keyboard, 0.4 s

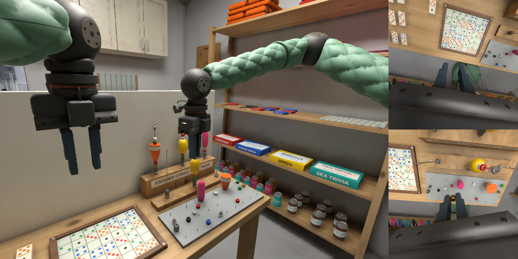R 7 213 535, 1 100 0, 54 0 84, 12. L -189 144 299, 0 100 0, 77 0 63, 24. Camera 401, 1 25 97, 100 -3 0

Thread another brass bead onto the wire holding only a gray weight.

R> a57 r40 w9 e13 x12
